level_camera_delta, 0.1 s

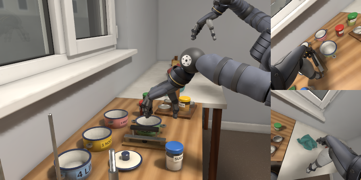R 359 80 1210, 0 100 0, -78 0 62, 96, tips 15 -12 123, 21 106 124, 4 106 125, -13 107 122, -28 104 102. L 83 295 706, 6 99 11, 91 -1 -42, 72, tips 15 -3 124, 21 -90 126, 4 -90 125, -13 -90 122, -27 -91 108. Camera 413, -1 28 96, 100 3 0

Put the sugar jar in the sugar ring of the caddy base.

R500501501 L503504447502528498501t499501500i500500500m500500500r500500500l500498500
